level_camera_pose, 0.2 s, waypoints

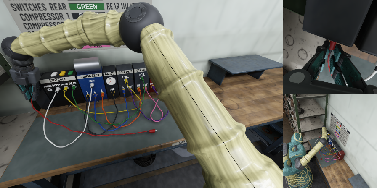R -534 363 453, -32 95 -1, 92 31 23, 13. Head -4 39. Camera 499, 0 62 78, 100 0 0
R366591363468595499592531523013 E500500

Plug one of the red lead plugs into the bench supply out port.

R366591366468595501592531523000
